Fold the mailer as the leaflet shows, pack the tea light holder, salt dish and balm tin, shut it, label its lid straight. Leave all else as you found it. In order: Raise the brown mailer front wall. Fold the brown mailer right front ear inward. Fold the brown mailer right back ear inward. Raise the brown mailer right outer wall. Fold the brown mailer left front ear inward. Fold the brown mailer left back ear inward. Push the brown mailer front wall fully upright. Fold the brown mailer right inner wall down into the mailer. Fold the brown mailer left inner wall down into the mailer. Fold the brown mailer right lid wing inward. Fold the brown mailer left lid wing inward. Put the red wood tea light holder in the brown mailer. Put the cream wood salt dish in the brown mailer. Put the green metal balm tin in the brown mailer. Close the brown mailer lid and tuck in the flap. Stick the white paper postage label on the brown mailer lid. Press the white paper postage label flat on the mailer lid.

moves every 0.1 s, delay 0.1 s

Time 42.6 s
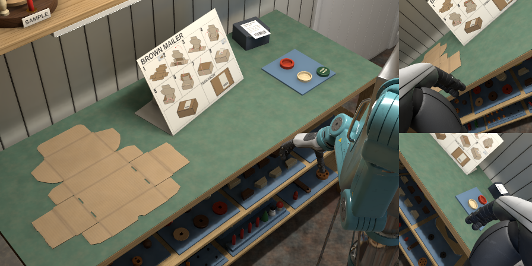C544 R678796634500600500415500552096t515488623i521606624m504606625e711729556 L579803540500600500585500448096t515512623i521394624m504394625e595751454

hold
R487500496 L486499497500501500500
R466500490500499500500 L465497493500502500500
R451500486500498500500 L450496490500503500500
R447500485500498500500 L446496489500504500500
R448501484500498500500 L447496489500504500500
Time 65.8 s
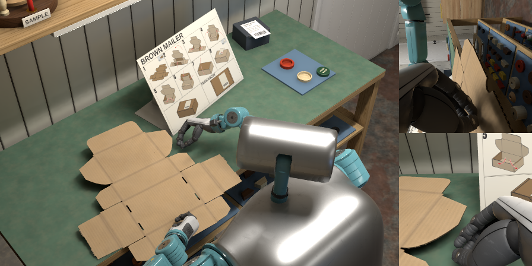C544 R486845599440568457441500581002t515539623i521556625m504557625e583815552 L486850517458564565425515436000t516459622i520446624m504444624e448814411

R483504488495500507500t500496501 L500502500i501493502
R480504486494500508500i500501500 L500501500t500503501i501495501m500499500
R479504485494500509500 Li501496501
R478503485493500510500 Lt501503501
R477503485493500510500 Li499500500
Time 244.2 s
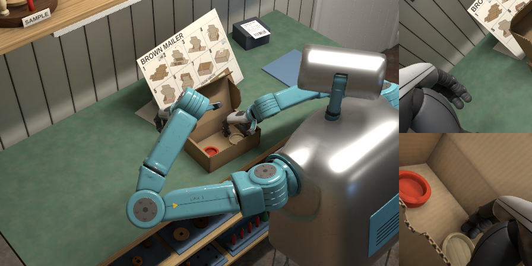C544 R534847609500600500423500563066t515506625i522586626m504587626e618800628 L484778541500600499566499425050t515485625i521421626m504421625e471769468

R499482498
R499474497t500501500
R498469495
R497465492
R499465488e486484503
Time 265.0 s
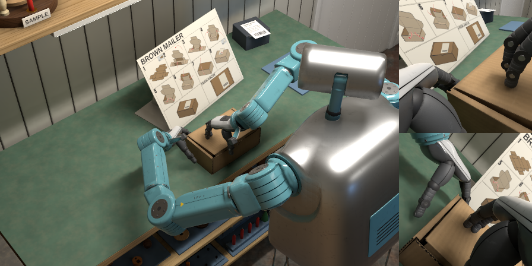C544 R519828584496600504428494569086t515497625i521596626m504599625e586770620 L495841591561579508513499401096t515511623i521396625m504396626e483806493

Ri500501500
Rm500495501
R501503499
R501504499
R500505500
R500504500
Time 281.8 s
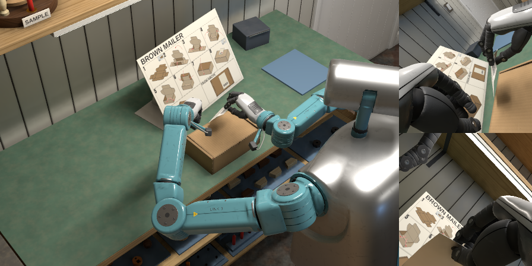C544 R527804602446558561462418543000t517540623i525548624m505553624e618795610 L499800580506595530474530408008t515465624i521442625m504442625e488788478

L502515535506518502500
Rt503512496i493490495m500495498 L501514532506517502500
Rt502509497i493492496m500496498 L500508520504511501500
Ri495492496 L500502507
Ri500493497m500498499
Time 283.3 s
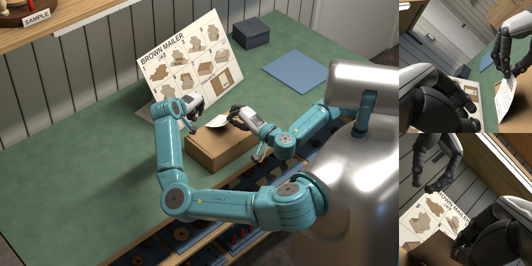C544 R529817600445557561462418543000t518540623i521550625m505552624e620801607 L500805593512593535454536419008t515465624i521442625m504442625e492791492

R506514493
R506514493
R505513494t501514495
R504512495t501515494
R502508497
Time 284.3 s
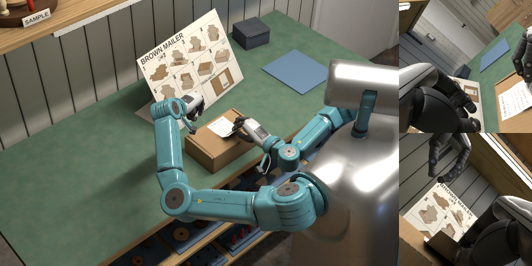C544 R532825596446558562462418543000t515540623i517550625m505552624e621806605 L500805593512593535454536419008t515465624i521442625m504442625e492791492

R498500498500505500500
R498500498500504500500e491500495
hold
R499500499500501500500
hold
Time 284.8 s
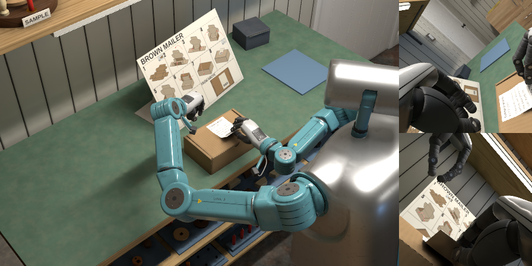C544 R531825596450557564465418545000t516540623i519550625m505552624e618807602 L500805593512593535454536419008t515465624i521442625m504442625e492791492

hold
L512511515
L524522529501501500500
L530527534
L528526531500501500500
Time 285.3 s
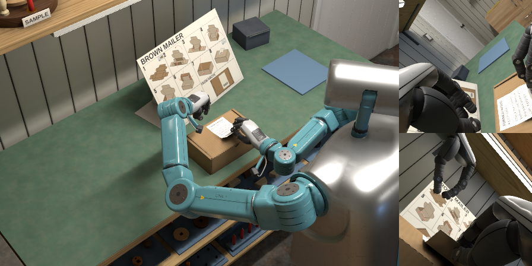C544 R531825596450558565465418545000t516540623i519550625m505552624e618807602 L507812602512593535453537420008t515465624i521442625m504442625e497794499

Rt500515494 L525524525
L523523519
L519521513
L514519509
L508517505
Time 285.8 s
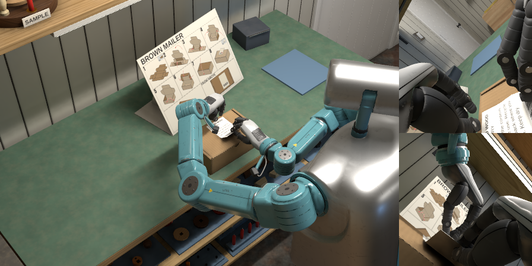C544 R531825596450558565465418545000t515540623i519550625m505552624e618807602 L518824612513593535452536420008t515465624i521442625m504442625e504799507

L503514502e502504499
L500508499
hold
hold
Lt500502501
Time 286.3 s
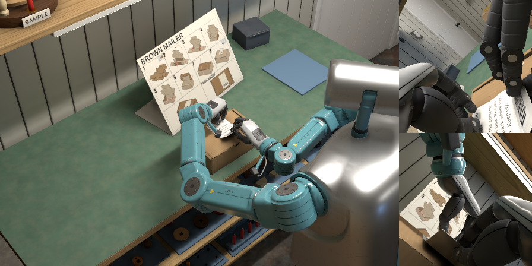C544 R531825596450558565465418545000t515540623i519550625m505552624e618807602 L519828612513593535452536420007t515463624i521442625m504442625e505800507

L500502500
L500504500t500503501
L500506500
L500507501t500504501
L500508501t500505501
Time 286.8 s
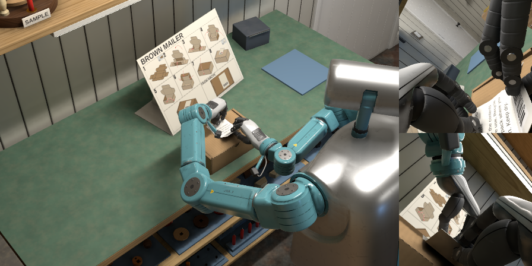C544 R531825596450557565465418545000t515540623i519550625m505552624e618807602 L519828612513593535453537420006t515462624i521442625m504442625e505800507

L500509501
Lt499506502
L501509501t499507502
L501510501
Lt499508502
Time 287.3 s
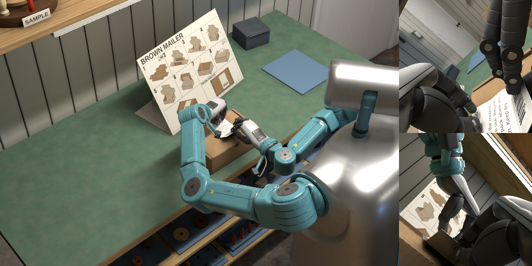C544 R531825596450557565465418545000t515540623i519550625m505552624e618807602 L519828612512593535453537420006t516462624i521442625m504442625e505800507

Rt499515494i501487494m500497499 Lt499509502
hold
Lt499510502
R499500501t499512496i497491497m500498499
R499499501t500504499i498497499m500499500 Lt499510503
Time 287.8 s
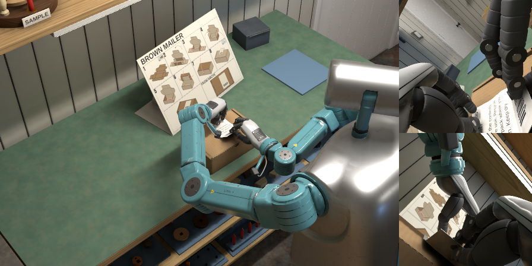C544 R531825596450557565465418545000t515540623i524550625m505552624e618807602 L519828612513593535453537420006t515463623i521442625m504442625e505800507

R498498502t500499500i499501500m500501500 Lt499511503
R498498503i500502500m500502500
R498498503t500499499i501507501m500503500
R498498503t500499499i500503500m500503500 Lt499512502
R498498503t500495500i501510500m500506500
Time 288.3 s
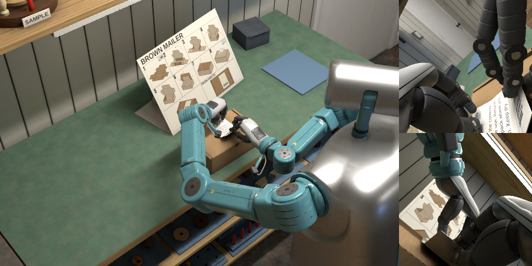C544 R531824596450557565465418545000t515537623i522550626m505554624e618806603 L519828613513593535453537420007t515463624i521442625m504442625e505800507

R498498503t500487501i500517500m500512501 Lt499513502
R499498503t500479500i500521499m500516500 Lt499513503
R499498503t500473499i499520499m500517500
R498499503t500477498i499513500m499513500 Lt499513503
R498499503t500484498i499507500
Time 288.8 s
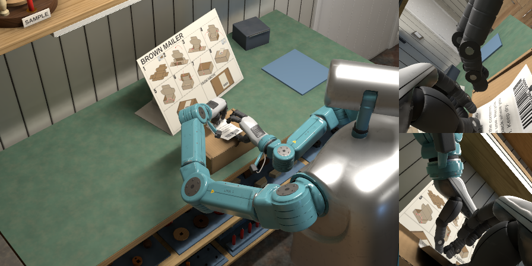C544 R530822597450557565465418545051t516509623i522575625m505575625e618806603 L519827613513593536453537420007t515464624i521442625m504442625e505800508

R498498501t500491499
R499498501t501496499 Lt499514502
R499498501t500499500
R498499502t499503500
R498498502t499510501
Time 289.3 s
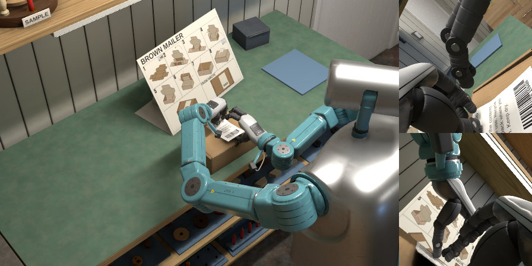C544 R529821598450557565465418545058t516505623i521578625m504578625e618805603 L519827613513593536453537420008t515464624i521442625m504442625e505800508

R498498502t499510501 L499510499
R498498503t500508501 Lt499514503
Rt500504501 L499511500
hold
Lt500515503
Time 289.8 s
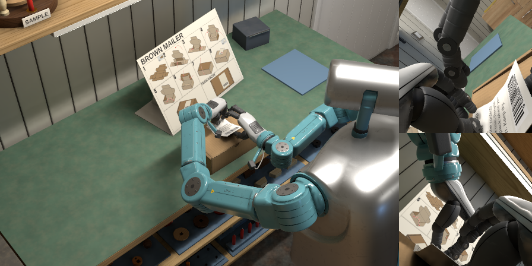C544 R529820599450557565465418545048t515515624i521578625m504578625e617805604 L519827613513593536453537420008t515464624i521442625m504442625e505800508

hold
hold
hold
L499511499
R499502502
hold
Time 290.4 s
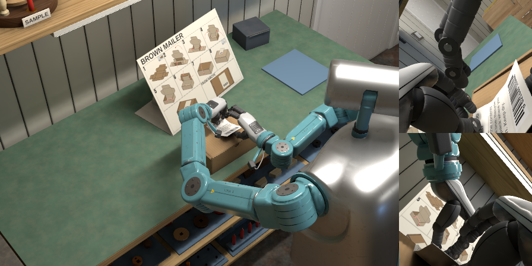C544 R529820599450557565465418545048t515515624i521578625m504578625e617805604 L519827613513593536453537420008t515464624i521442625m504442625e505800508

hold
hold
R500501500
R502500498
R503500497 Lt499515502
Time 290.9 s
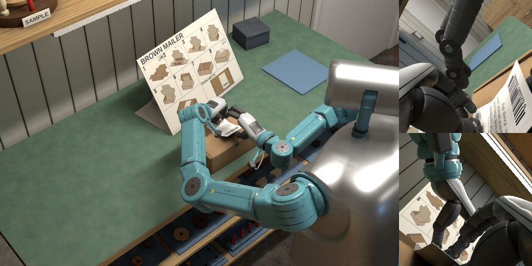C544 R529820598450557565465418545048t515515624i521578625m504578625e618805604 L519827613513593536453537420008t515464624i521442625m504442625e505800508

R503501496
R503501496
R503500496
R503500496e499498500
R503501496
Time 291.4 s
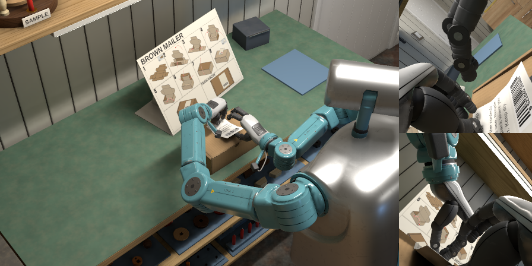C544 R531820596450558565465418545048t515515624i521578625m504578625e618805603 L519827613513593536453537420008t515465624i521442625m504442625e505800508

R502500496
R503501496500500500500
R503501496e502506498 Lt500515503
R503501497e503507497
hold
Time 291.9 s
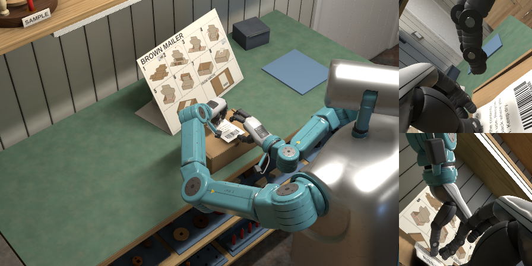C544 R533820594450557565465418545048t515515624i521578625m504578625e619807603 L519827613513593536453537420008t515465624i521442625m504442625e505800508

hold
hold
R516492510e519500509
R532483521e538498518 L499509499
R537477530497499498500 L498502497
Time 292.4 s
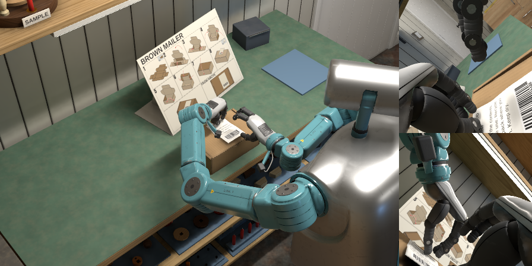C544 R540817598450557565465418545048t515515624i521578625m504578625e626807606 L519827613513593536453537420008t515464624i521442625m504442625e505800508

R533474533493498495500 L497495494
R530472535492497493500 L504493485t500513502
R528473533492497493500e543467520 L515496479t500507501
R520480523494498496500e530473513 L515503482t500493499
R511489512497499498500 L509509489500501500500t500488498
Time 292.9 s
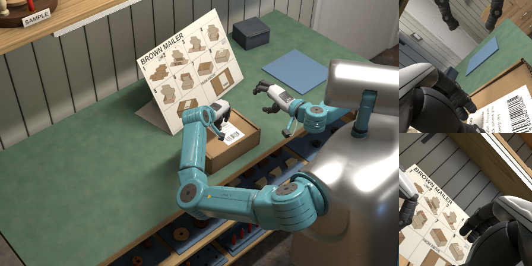C544 R555804614453570554455428553048t515515624i521578625m504578625e648793618 L523826606512593535453536420020t515477627i521442625m504442625e502802501

R504497505499500499500 L503512495t500489498
L501512499t501493498
L501510501t501497499
L501507501
L501500501t501502501
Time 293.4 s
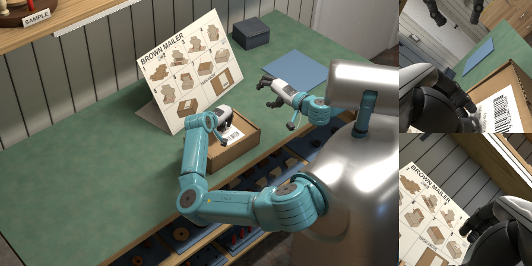C544 R556803615454571554454429554048t515515624i521578625m504578625e650792618 L524828604512593535452536420005t515461623i521442625m504442625e502803499

L502494500t501504502
L508491493t501504502
L513491485
L515498482
L513505485
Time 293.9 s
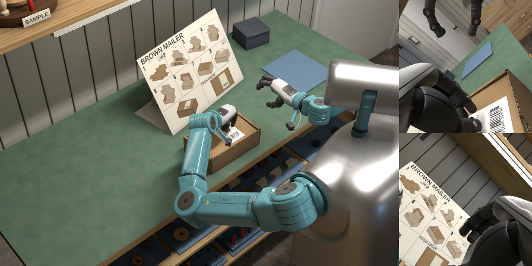C544 R556803615454571554454429554048t515515624i521578625m504578625e650792618 L529825599512593535452536420009t515465625i521442625m504442625e500804495

L507511491
L503513497t500500499
L500509500
hold
L500502501
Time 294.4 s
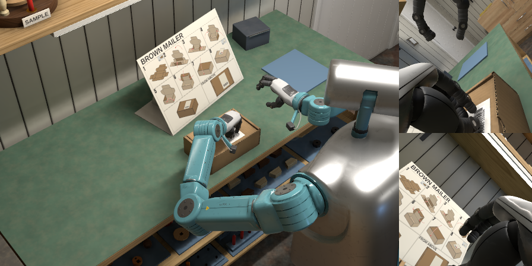C544 R556803615454571554454429554048t515515624i521578625m504578625e650792618 L530828597512593535452537420006t515462623i521442625m504442625e500806493

L500497501t500504502
L498484500
L493471497
R500499500 L483465491t500499500
L473466486e484480488
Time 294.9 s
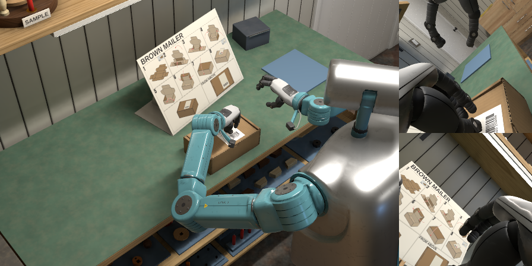C544 R556803615454571554454429554048t515515624i521578625m504578625e650792618 L527819595512593535452536420010t515466625i521442625m504442625e497801493

L466467482
L463470479
L462472477
L464474479
L477483487
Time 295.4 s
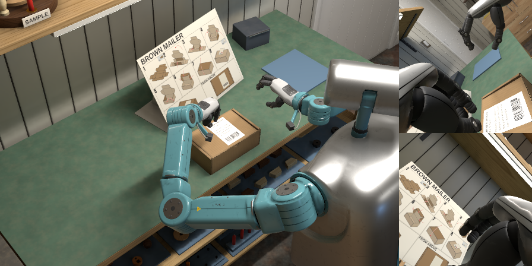C544 R556803615454571554454429554048t515515624i521578625m504578625e650792618 L508803584513593535452536420009t515465625i521442625m504442625e490792483

hold
L500500500
hold
hold
hold
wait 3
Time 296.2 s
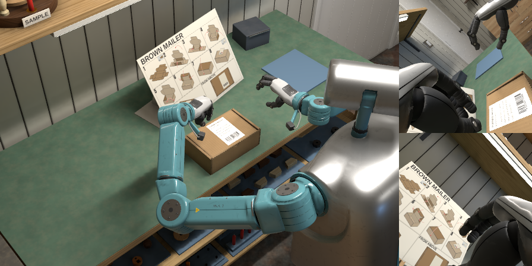C544 R556803615454571554454429554048t515515624i521578625m504578625e650792618 L506801583513593535452536420009t515465625i521442625m504442625e490791482

L496497490498492499500t500505500i500495500m500495500
L493493480497485499500t500510500i500489500m500489500
L492490475496482499500t500515500i500485500m500487500
L492490476496482499500t500517500i500483500m500483500
L492491477496482499500t500514500i500486500m500486500
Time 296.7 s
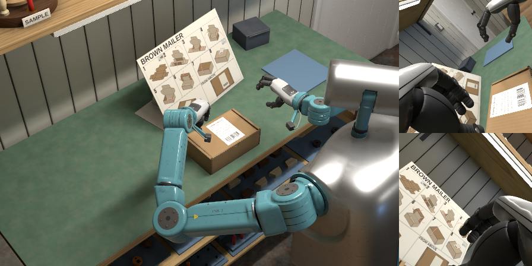C544 R556803615454571554454429554048t515515624i521578625m504578625e650792618 L503798573506595532473532409038t515479625i521426625m504427626e487788471

L492492477496483498500i500492500
L492491477496483498500
L492491478496483499500
L495495486497489500500
hold
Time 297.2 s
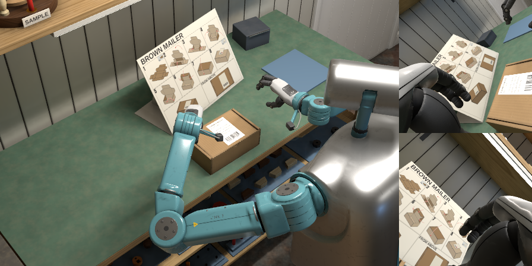C544 R556803615454571554454429554048t515515624i521578625m504578625e650792618 L500793562499596527501527404055t515488625i521418625m504418625e486784462

R500500500
hold
hold
hold
hold
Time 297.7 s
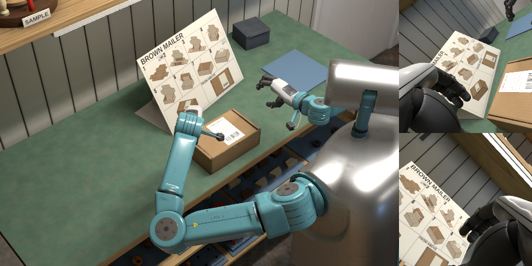C544 R556803615454571554454429554048t515515624i521578625m504578625e650792618 L499794562499596526501526404055t515488625i521418625m504418625e486784462

hold
hold
hold
hold
hold
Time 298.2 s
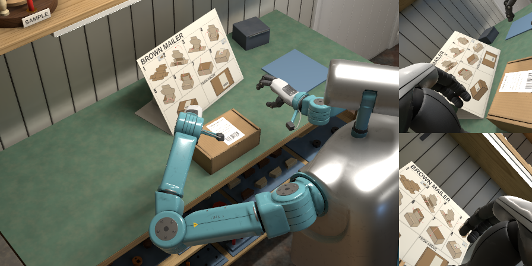C544 R556803615454571554454429554048t515515624i521578625m504578625e650792618 L499794562499596526501526404055t515488625i521418625m504418625e486784462

done
